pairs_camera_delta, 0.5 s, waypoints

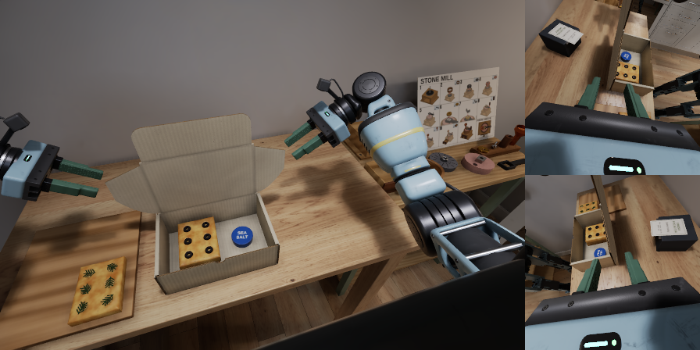R 77 -67 609, -79 57 22, -28 -65 70, 44. L -352 16 516, 79 27 55, 27 66 -70, 44. Base. Camera 585, 0 -73 -68

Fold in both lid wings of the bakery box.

R: position x=-33 y=+26 z=+11 | L: position x=+34 y=+12 z=+26 rotation rx=-0.1 ry=+0.4 rz=+0.3 | base forward=+0 left=+0 turn_left=+0.0
